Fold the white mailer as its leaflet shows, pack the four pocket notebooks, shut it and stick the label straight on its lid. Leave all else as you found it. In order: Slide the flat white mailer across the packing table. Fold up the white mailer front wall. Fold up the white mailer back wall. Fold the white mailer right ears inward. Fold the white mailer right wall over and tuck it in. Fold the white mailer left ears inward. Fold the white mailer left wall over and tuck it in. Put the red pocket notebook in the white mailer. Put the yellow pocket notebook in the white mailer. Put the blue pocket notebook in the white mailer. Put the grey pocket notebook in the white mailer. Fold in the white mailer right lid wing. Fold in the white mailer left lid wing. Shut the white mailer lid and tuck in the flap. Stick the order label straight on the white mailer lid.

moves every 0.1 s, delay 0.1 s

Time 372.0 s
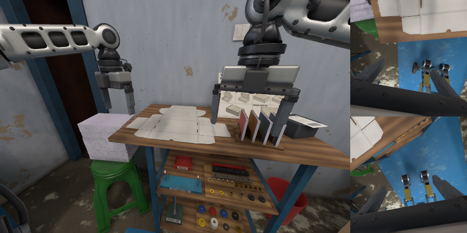C523 R536530306500600500588500453110e581503257 L449534344500600500588500453110e402495291 E528523

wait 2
L499500500
L498500501501498499500
L496500501501497497500
L495501501501497497500e494503495
L493501502502496496500e493502493
L493501502502494495500e491504493
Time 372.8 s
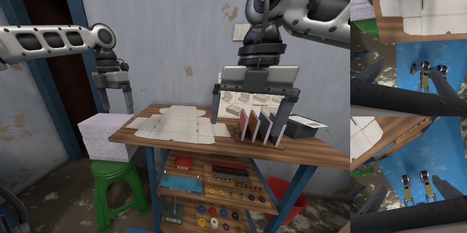C523 R536530306500600500588500453110e581503256 L447534345503600502590498456110e401496290 E528523

L492502502502493494500e490506493
L491503503502493493500e489508492
L491503503502493492500e488510492
L492504504502492492500e488511492
L493505504502492491500e487513492
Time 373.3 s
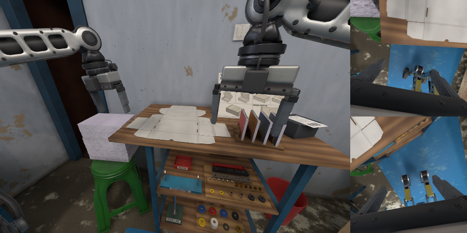C523 R536530306500600500588500453110e581503257 L443536346515599506594488467110e394500285 E528523

L494506504502492489500e487515492
L496507505502492488500e487517492
L498508505501492488500e488519494
L501509506501492488500e489521496
L505509507501492487500e490523497
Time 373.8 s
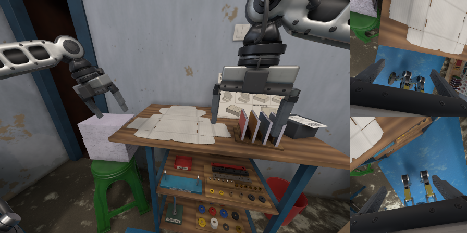C523 R536530306500600500588500453110e581503257 L440539348534593513593469481110e387509281 E528523

L509508507500493486500
L513508507500495485500
L518507507500496485500e495525504
L522505507500496485500e497526507
L527503507499497485500e500523509
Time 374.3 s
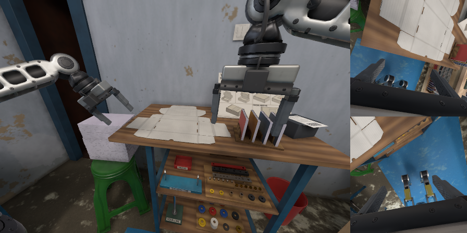C523 R536530306500600500588500453110e581503257 L447544353558579519581442492110e383525282 E528523

L531501505498498486500e502521511
L533500503496498487500e504519514
L536498500494498488500e507517517
L537499496490499491500e511516520
Re500500500 L537499492486499494500e514512523
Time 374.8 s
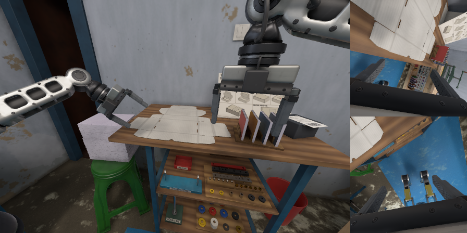C523 R536530306500600500588500453110e581503257 L463544354574565518566425499110e385533289 E528523

L537497489485498497500e516507524
Re500500500 L540495485484498500500e519502526
L538495484485498503500e520497525
Re500498500 L534493484487498505500e520492522
L532493484488497506500e521488520
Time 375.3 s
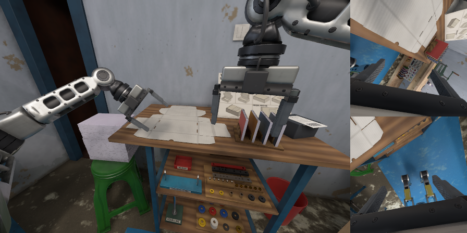C523 R536531306500600500588500453110e581503256 L484543348576566502563426523110e395537302 E528523

L529492484490496508500e521485518
L525492484492495509500e520481515
L522491484494494510500e519478512
L519491486496493510500e519476510
L515492488498492511500e518475507
